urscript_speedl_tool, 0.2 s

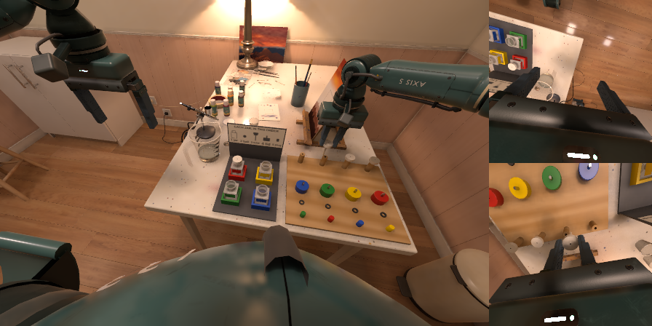R 261 371 425, 0 100 0, -98 0 17, 28. L -252 222 327, 0 100 0, -99 0 16, 110. Base. Camera 492, 0 74 67, 100 0 0

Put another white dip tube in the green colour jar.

speedl(in_tool([0.121, 0.182, -0.045, 0.00, 0.00, 0.00]), a=5) # right
rq_move(198) # right
speedl(in_tool([0.000, 0.000, 0.000, 0.00, 0.00, 0.00]), a=5) # left
rq_move(0) # left
set_base([0.000, 0.000, 0.00])
